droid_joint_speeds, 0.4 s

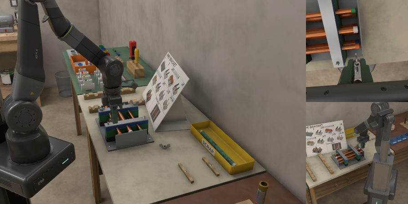R joints -57 21 115 -1 44 13, 293 238 142, 1 0 -100, 71 -71 1, 13. Torso joints 517. Base. Camera 851 -603 724, -37 81 -45, 91 42 2

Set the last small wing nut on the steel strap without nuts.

[-0.39, 0.06, 0.12, 0.01, -0.18, 0.34, 1.00, 0.000, 0.000, 0.000, 0.000]
